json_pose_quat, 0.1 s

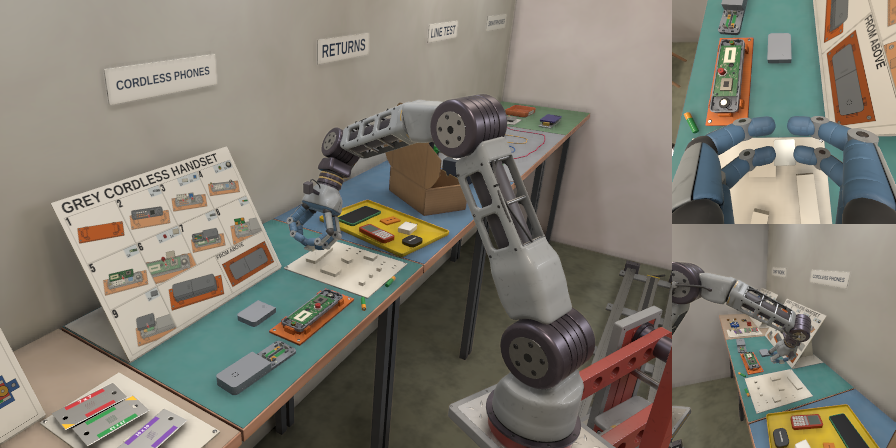R 546 -514 884, 51 26 -82, 46 -89 1, 11, tips 18 -16 129, 18 11 128, -18 18 131, -18 -17 131. Base. Camera 1078 524 1467, -46 -79 -41, -87 50 2
{"arm": {"position": [0.546, -0.514, 0.884], "rotation": [0.069, -0.927, -0.226, -0.292], "gripper": 0.011, "thumb": [0.018, -0.016, 0.129], "index": [0.018, 0.011, 0.128], "middle": [-0.018, 0.018, 0.131], "ring": [-0.018, -0.017, 0.131]}, "base": [0.000, 0.000, 0.000]}

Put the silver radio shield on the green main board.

{"arm": {"position": [0.556, -0.463, 0.884], "middle": [-0.018, 0.011, 0.128], "ring": [-0.018, -0.011, 0.128]}}
